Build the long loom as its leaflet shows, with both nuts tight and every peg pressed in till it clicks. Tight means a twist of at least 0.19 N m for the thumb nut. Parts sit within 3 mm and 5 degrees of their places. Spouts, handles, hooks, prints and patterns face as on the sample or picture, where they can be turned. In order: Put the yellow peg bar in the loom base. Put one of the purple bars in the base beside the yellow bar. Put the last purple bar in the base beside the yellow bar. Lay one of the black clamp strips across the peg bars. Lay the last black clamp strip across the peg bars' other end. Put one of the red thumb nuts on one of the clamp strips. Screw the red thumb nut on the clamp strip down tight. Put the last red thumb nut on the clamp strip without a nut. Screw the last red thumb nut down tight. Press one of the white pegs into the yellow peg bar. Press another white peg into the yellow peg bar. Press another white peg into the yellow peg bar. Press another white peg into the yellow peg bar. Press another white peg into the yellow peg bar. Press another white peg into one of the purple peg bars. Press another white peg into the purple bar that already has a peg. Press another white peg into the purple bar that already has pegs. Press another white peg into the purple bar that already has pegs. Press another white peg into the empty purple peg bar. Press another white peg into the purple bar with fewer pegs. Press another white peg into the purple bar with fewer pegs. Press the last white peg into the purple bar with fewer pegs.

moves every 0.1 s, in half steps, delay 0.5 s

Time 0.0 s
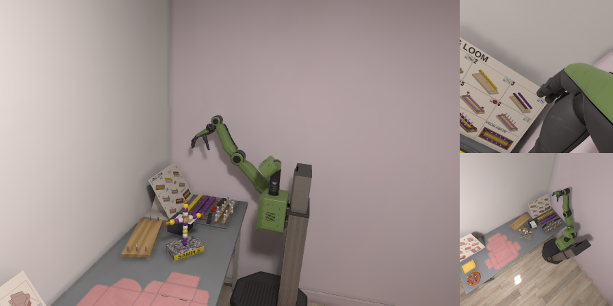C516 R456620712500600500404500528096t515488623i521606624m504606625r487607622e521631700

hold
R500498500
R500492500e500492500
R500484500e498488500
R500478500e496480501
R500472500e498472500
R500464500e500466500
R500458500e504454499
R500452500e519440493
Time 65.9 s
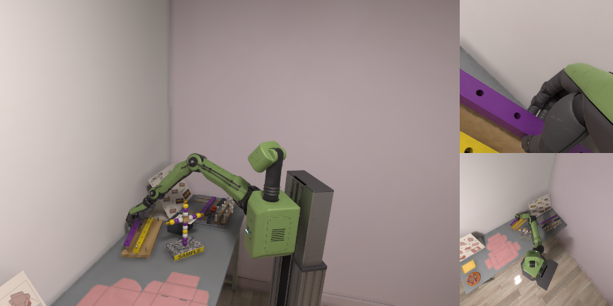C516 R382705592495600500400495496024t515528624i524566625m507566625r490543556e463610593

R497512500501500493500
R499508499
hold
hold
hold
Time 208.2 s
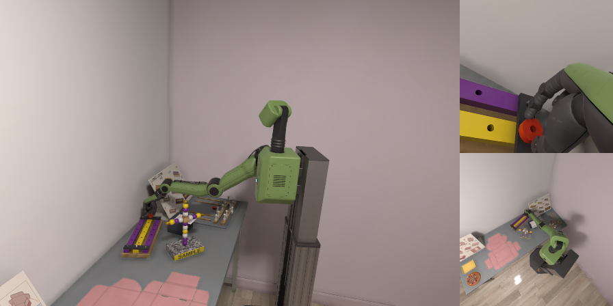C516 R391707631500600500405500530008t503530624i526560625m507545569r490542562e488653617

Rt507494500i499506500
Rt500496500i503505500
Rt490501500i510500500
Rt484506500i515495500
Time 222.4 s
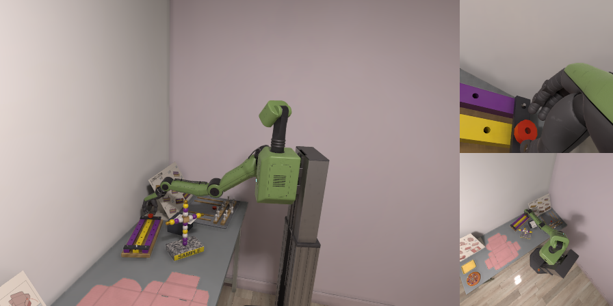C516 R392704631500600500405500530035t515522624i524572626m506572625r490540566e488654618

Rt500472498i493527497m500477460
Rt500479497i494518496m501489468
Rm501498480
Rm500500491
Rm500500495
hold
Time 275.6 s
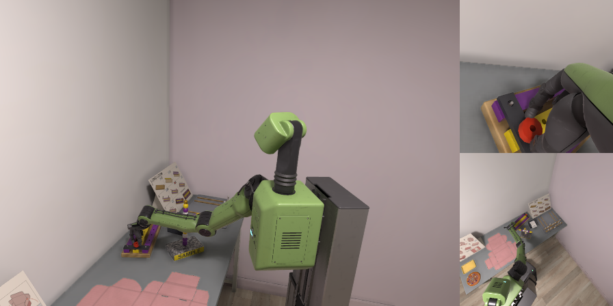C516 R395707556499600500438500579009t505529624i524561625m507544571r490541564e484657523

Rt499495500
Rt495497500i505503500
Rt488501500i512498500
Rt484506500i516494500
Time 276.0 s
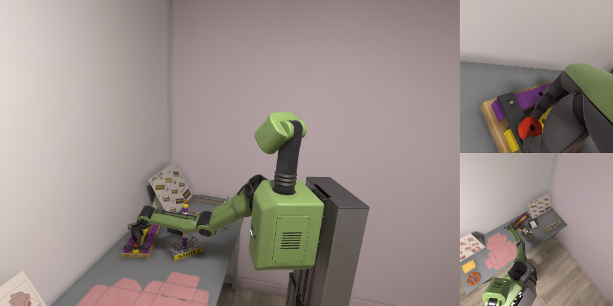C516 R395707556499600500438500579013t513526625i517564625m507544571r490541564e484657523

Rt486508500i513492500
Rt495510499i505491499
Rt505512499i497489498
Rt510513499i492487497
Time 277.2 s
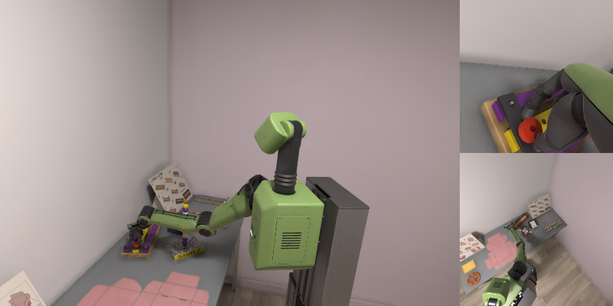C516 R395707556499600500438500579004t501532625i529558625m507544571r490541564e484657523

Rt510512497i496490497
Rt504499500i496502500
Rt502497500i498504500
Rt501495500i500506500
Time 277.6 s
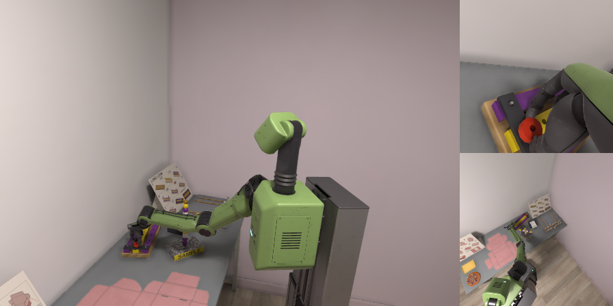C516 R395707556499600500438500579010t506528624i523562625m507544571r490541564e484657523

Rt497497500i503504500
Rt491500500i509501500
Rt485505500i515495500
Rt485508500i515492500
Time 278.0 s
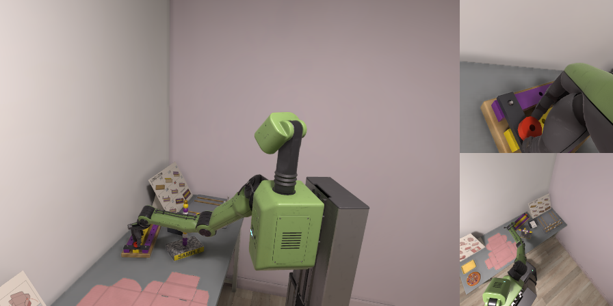C516 R395707556499600500438500579014t514525625i515565625m507544571r490541564e484657523

Rt491509499i508491499
Rt501511499i500490498
Rt509513499i494488497
Rt510512499i492488497
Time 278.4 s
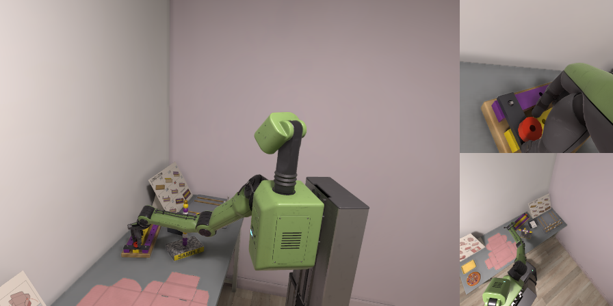C516 R395707556499600500438500579021t511521625i519570625m507544571r490541564e484657523

Rt511506500i494491498
Ri494492497
Rt512506499i494492496
Rt513507498i493492496
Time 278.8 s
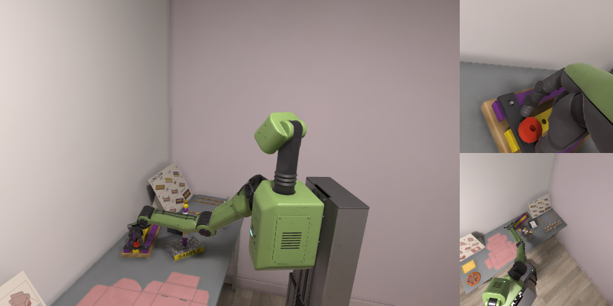C516 R395707556499600500438500579006t497531624i532560624m507544571r490541564e484657523

Rt513508498i492492496
R501500498t513509497i493491496
Rt512510497i493490496
Rt511511497
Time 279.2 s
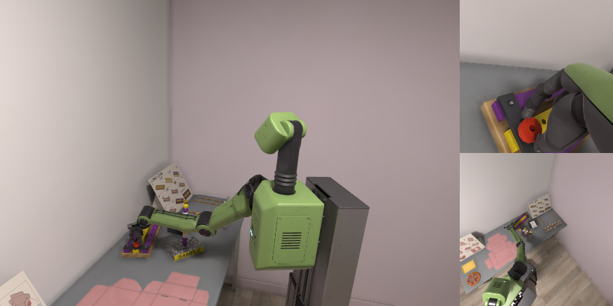C516 R395707556499600500438500579005t500532624i529559625m507544571r490541564e484657523

hold
Rt502497500i498503500
Rt500494499i499506500
Rt498495499i501505500
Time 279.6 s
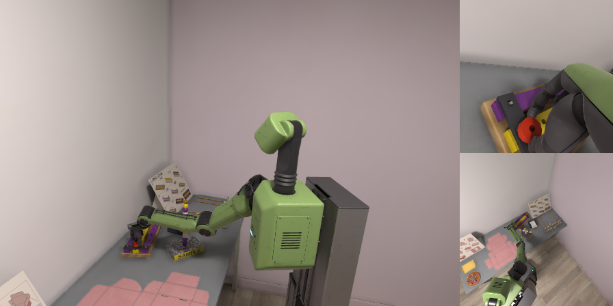C516 R395707556499600500438500579011t507528625i522564625m507544571r490541564e484657523

Rt493498500i507502500
R500500500t487503500i513497500
Rt484507500i515493500
Rt488509500i511492500
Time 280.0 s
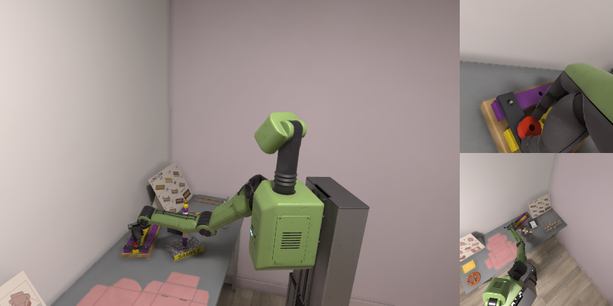C516 R395707556499600500438500579014t515526625i516565625m507544571r490541564e484657523

Rt496510500i503491499
Rt506512500i496489498
Rt510513499i492487497
Rt511507500i494491498
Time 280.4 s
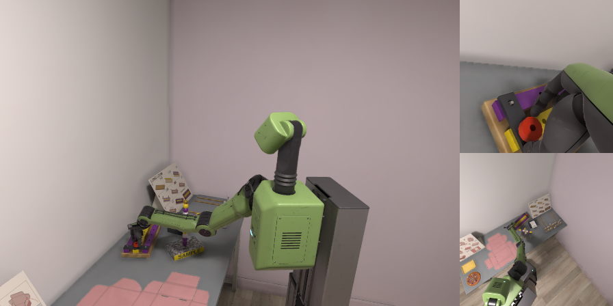C516 R395707556499600500438500579020t508522624i522569625m507544571r490541564e484657523

Rt510505500
Rt511505499i494493496
Rt511506498i493493496
Rt511507498i492493496
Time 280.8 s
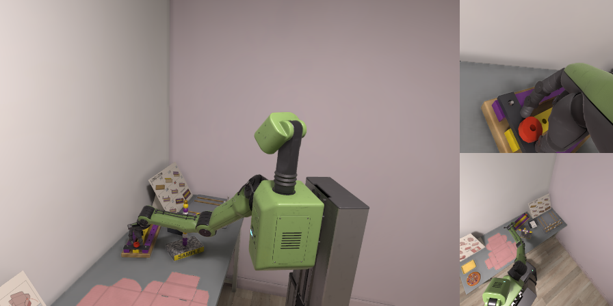C516 R395707556499600500438500579003t499533624i531559624m507544571r490541564e484657523

Rt512508497i493492496
Rt512509497i494491496
Rt511511497i495490497
hold
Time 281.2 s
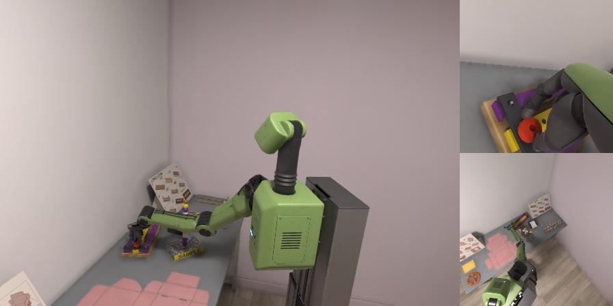C516 R395707556499600500438500579005t502532625i529559625m507544571r490541564e484657523

Rt503498500i497502500
Rt501495500i498505500
Rt500494500i499506500
Rt496496500i504504500
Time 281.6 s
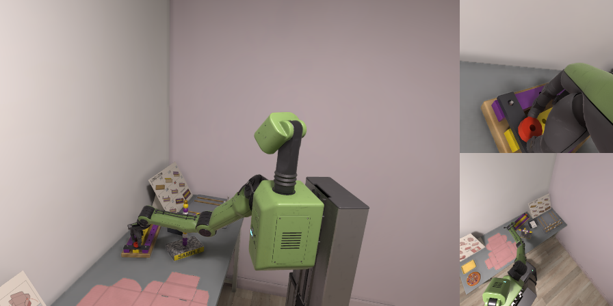C516 R395707556499600500438500579012t509527624i520563625m507544571r490541564e484657523

Rt489500500i511500500
Rt484506500i515494500
Rt485509500i514492500
Rt493510500i506491500
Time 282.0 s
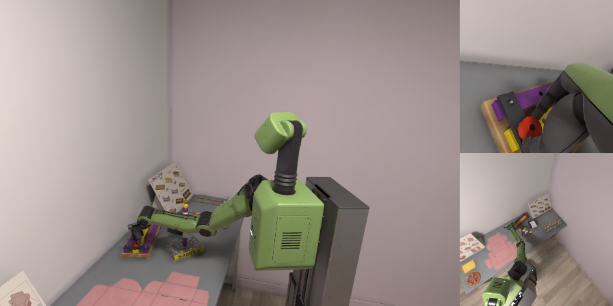C516 R395707556499600500438500579016t514524624i515566625m507544571r490541564e484657523

Rt503511499i498490498
Rt510513499i493487497
Rt512508499i494490497
hold
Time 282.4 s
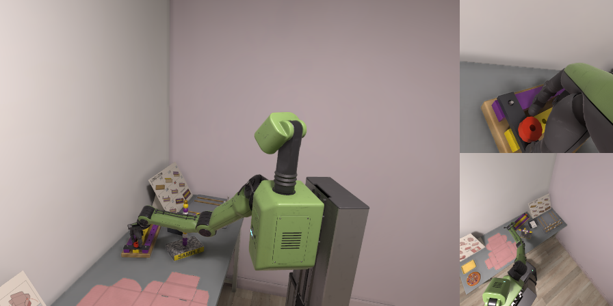C516 R395707556499600500438500579019t504522625i525568625m507544571r490541564e484657523

Rt510505499i494492497
Rt510506499i493493497
Rt511506498i492493496
Rt512508498i493492496
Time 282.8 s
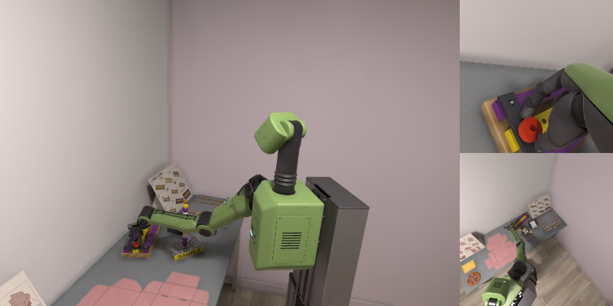C516 R395707556499600500438500579002t500534624i530558625m507544571r490541564e484657523

Rt513509497i494492496
Rt512510497i494491496
Rt511512497i495490497
Rt505499500i496502500
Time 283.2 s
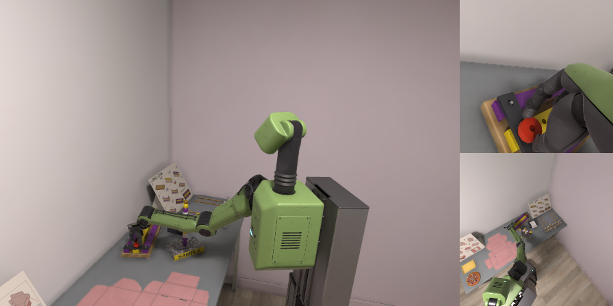C516 R395707556499600500438500579006t502531624i527560625m507544571r490541564e484657523

Rt502497500i498504501
Rt501495500i500505500
Rt499496500i502504500
Rt492499500i508501500
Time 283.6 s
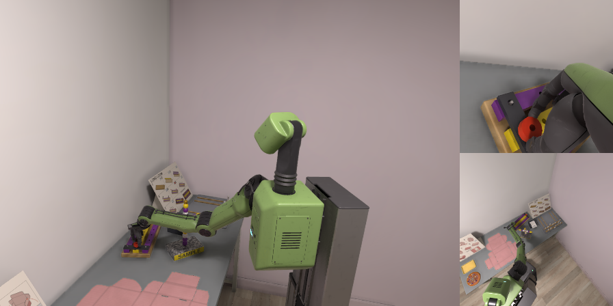C516 R395707556499600500438500579012t510527624i519564625m507544571r490541564e484657523

Rt486504500i514497500
Rt484508500i515492500
Rt490509500i510491500
Rt498510500i501490499
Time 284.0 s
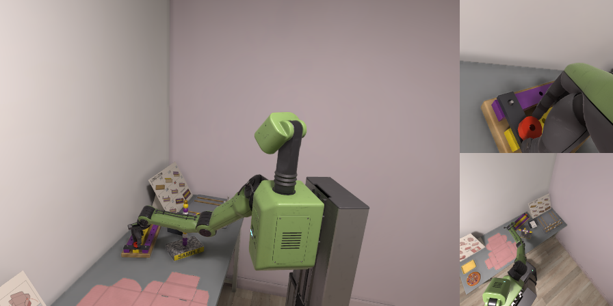C516 R395707556499600500438500579018t514523625i515568625m507544571r490541564e484657523

Rt507512499i494488497
Rt510513498i492488496
Rt511507499i494491497
Ri494492497
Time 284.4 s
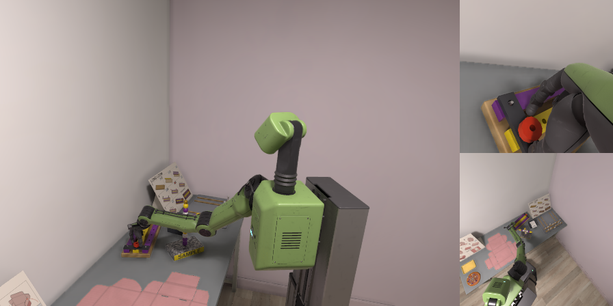C516 R395707556499600500438500579016t501524625i529566625m507544571r490541564e484657523

Rt511506499
Rt511507498i493492496
Rt513508498i493492496
Rt513509498i492491496
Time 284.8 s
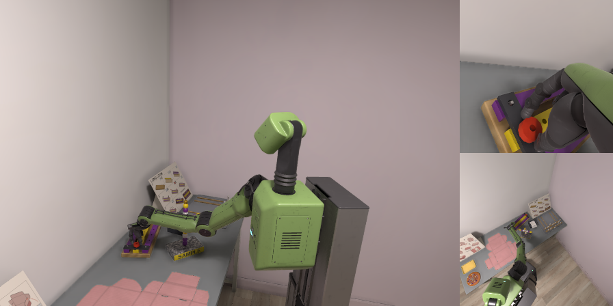C516 R395707556499600500438500579003t499533625i530559625m507544571r490541564e484657523

Rt513510497i494490496
Rt511511497i495489497
Rt509512496
Rt503498500i497502500
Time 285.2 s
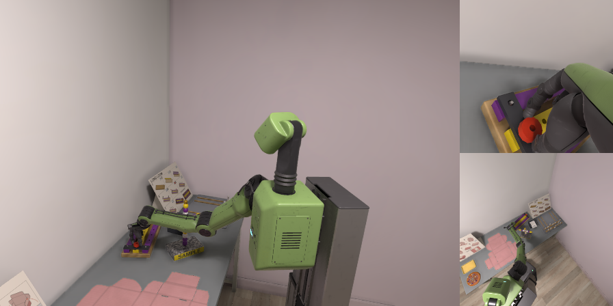C516 R395707556499600500438500579007t502530624i527561625m507544571r490541564e484657523

Rt502495500i499505500
Rt500495500
Rt495497500i505503500
Rt488502500i512499500
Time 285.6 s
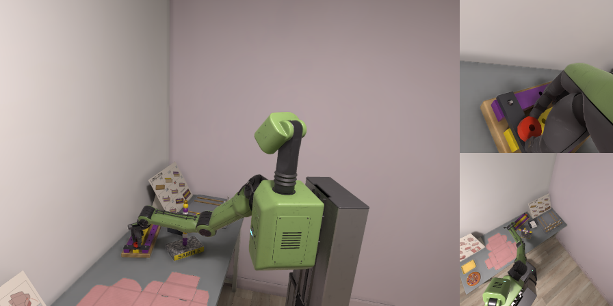C516 R395707556499600500438500579013t511526625i518564625m507544571r490541564e484657523

Rt484506500i516494500
Rt486508500i513492500
Rt495510500i505491499
Rt504512500i497489498
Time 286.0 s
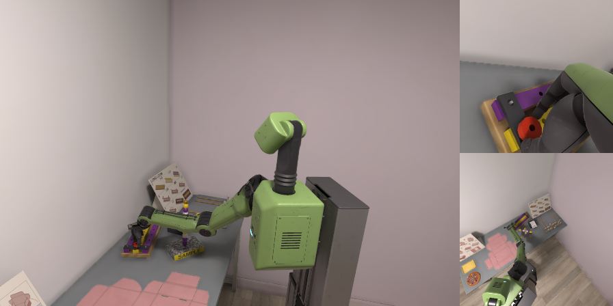C516 R395707556499600500438500579019t514522625i515569625m507544571r490541564e484657523

Rt510514499i492487497
Rt511508499i493490497
Rt510506499i494492497
Rt511506499i494492496
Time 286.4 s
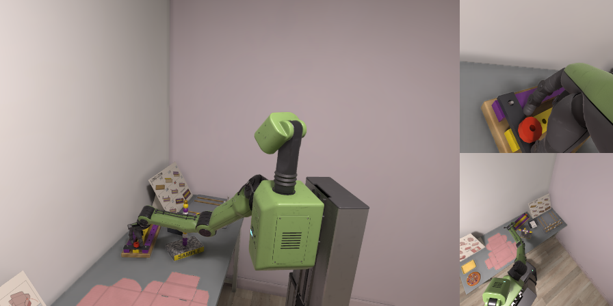C516 R395707556499600500438500579014t498526625i531565626m507544571r490541564e484657523

Rt511507498i494492496
Rt511507498i493492496
Rt512508497i493492496
Rt512509497i493491496
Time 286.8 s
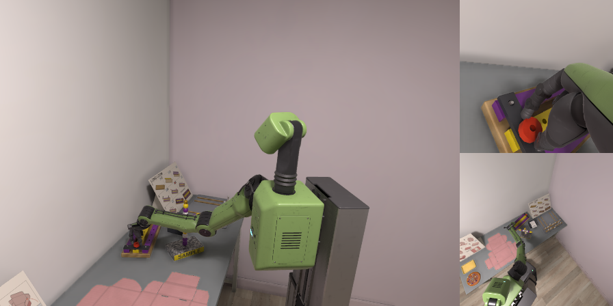C516 R395707556499600500438500579003t500533625i530558625m507544571r490541564e484657523

Rt511511497i494490497
hold
Rt503499500i497502500
Rt501496500i499504500
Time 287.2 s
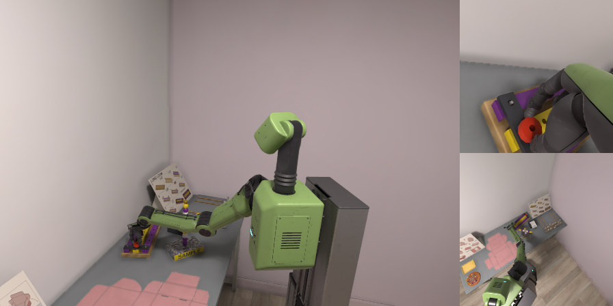C516 R395707556499600500438500579008t505529625i526561625m507544571r490541564e484657523

Rt500494500i499506500
Rt497496500i503504500
Rt490499500i509501500
Rt484505500i514495500
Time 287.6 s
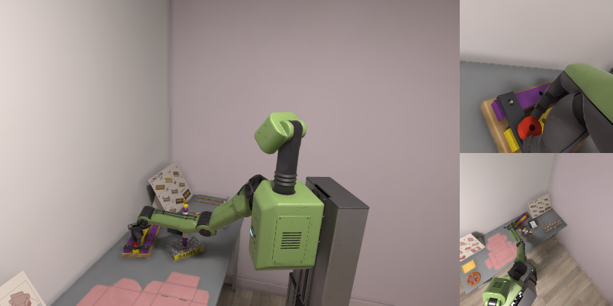C516 R395707556499600500438500579013t514526625i517564625m507544571r490541564e484657523

Rt484508500i514492500
Rt491509499i508491499
Rt501511499i500490498
Rt509513499i494488497
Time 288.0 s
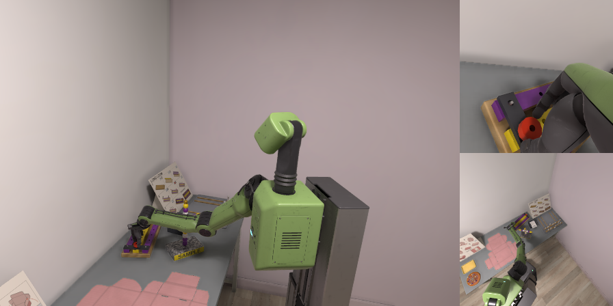C516 R395707556499600500438500579020t514521625i516570625m507544571r490541564e484657523

Rt511512499i493488497
Rt510506500i494492498
Rt510505500
Rt511505499i494493496
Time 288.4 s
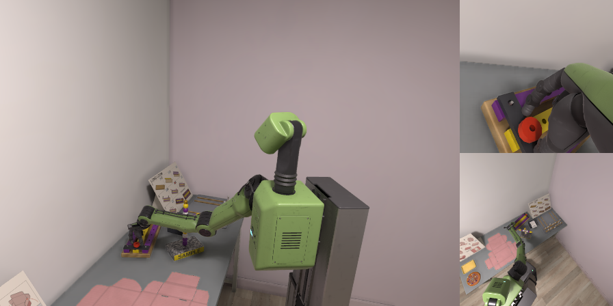C516 R395707556499600500438500579011t496527625i532563625m507544571r490541564e484657523

Rt511506498i493493496
Rt512507498i492493496
Rt513508498i493492497
Rt512510497i494491497
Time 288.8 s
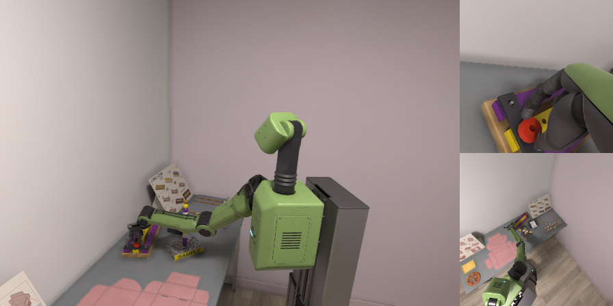C516 R395707556499600500438500579002t500534624i529558625m507544571r490541564e484657523

Rt511511497i496490497
Ri497489497
Rt503497500i498503500
Rt501495500i499506500
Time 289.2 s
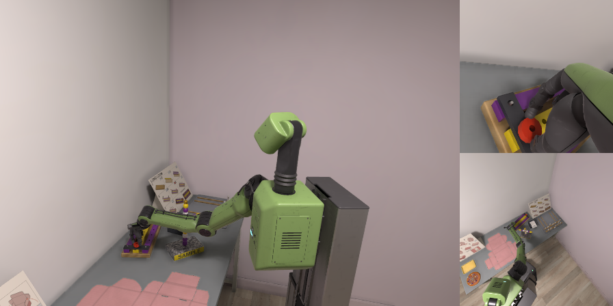C516 R395707556499600500438500579009t505529624i524562625m507544571r490541564e484657523

Rt499495500i501506500
Rt493498500i506503500
R500500500t487502500i513498500
Rt484507500i516493500
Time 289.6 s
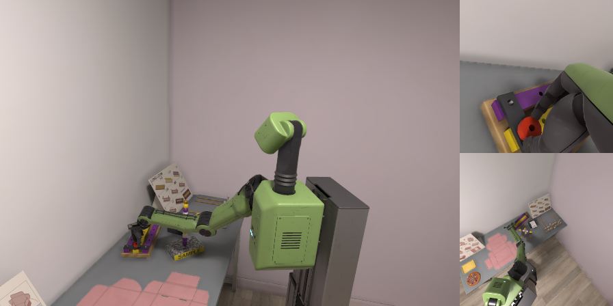C516 R395707556499600500438500579013t513526625i516564625m507544571r490541564e484657523

Rt488509500i511491500
Rt497510499i503490499
Rt506512499i495488498
Rt510513499i492487497
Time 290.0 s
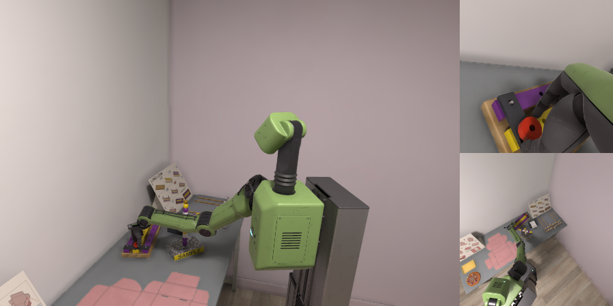C516 R395707556499600500438500579021t512521625i517570625m507544571r490541564e484657523

Rt511507500i494491497
Rt510506500i494492497
Rt511506499
Rt511506498i493493496
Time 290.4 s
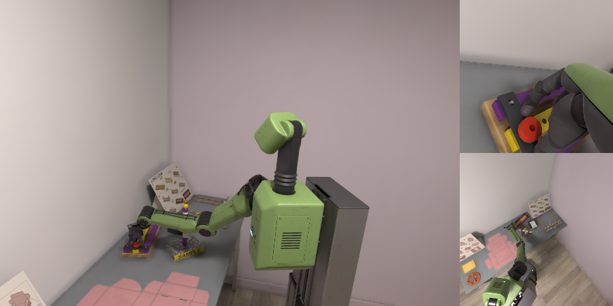C516 R395707556499600500438500579008t497529625i532561625m507544571r490541564e484657523

Rt512507498i493492496
Rt513508498i493492496
Rt512510497i493491496
Rt512511496i494490496
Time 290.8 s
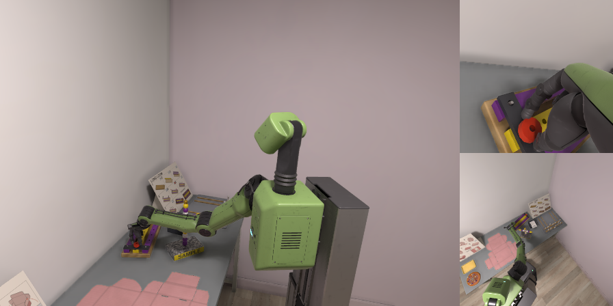C516 R395707556499600500438500579004t501533625i529559625m507544571r490541564e484657523

hold
Rt504498500i497502500
Rt502496500i499505500
Rt501495500i500506500
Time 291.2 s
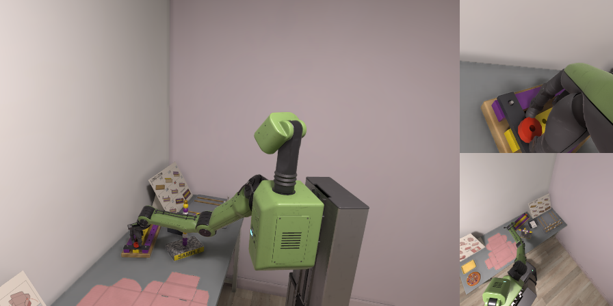C516 R395707556499600500438500579011t506528625i523563625m507544571r490541564e484657523

Rt496497500i504504500
Rt489501500i510499500
Rt484506500i515494500
Rt485509500i514492500
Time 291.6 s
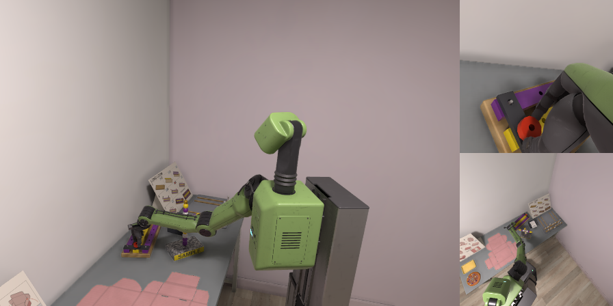C516 R395707556499600500438500579014t514525624i516565625m507544571r490541564e484657523

Rt493509500i507491500
Rt503511500i498490499
Rt510513499i493487497
Rt512508500i493490497
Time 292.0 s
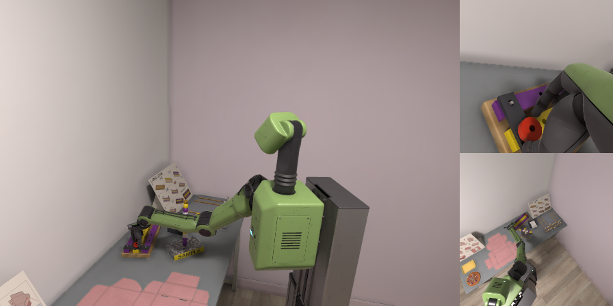C516 R395707556499600500438500579021t510521624i520570625m507544571r490541564e484657523

hold
Rt511506499i494492496
Rt511507498i493492496
Rt511507498i492492496
